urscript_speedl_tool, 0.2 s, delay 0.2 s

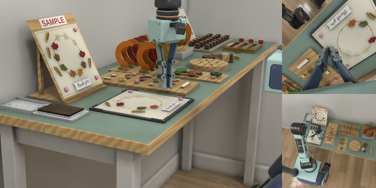R 77 347 1311, 0 100 1, -78 0 -62, 9. Base. Camera 401, 0 28 96, 100 -2 0

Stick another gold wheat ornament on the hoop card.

speedl(in_tool([0.006, 0.003, 0.003, 0.00, 0.00, 0.00]), a=5)
rq_move(242)
set_base([0.000, 0.000, 0.00])
